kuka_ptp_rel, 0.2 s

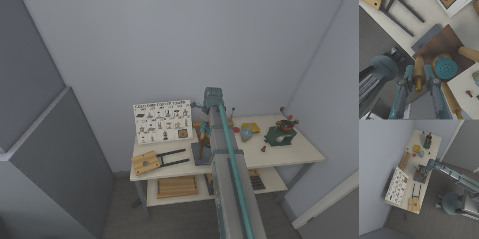R joints 6 101 85 86 5 -98 -55, 679 -48 307, 6 8 -99, 77 -64 0, 21. Torso joints 701. Camera 40 160 921, 76 -9 -64, -11 -99 0

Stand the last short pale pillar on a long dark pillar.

PTP_REL {A1 0.00, A2 -0.38, A3 -0.3, A4 -0.4, A5 0.00, A6 0.38, A7 -0.03}
GRIP(10.9)
